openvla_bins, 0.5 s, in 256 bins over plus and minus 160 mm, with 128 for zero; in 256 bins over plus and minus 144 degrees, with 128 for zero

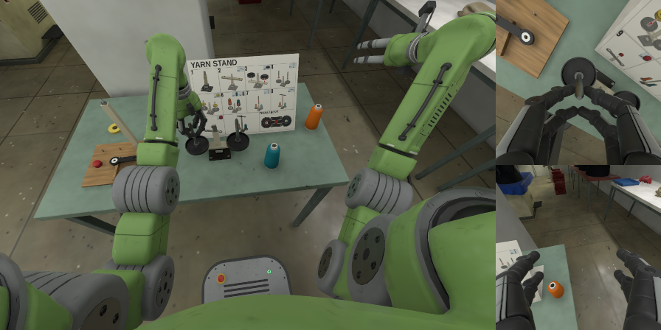R 395 -325 559, 7 -43 90, 100 8 -4, 116, tips 18 -66 147, 18 66 147, -18 66 146, -18 -66 147. L -186 -119 650, 0 53 85, 76 -55 34, 10, tips 18 14 146, 18 -12 147, -18 -7 144, -18 7 145. Base. Camera 649, 0 -53 -85

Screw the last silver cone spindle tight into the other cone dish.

128 128 128 128 128 128 236 128 128 128 128 128 128 128 128 128 128 128 128 133 121 132 128 109 98 38 128 132 128 128 124 128 128 123 129 128 134 129 128 128 128
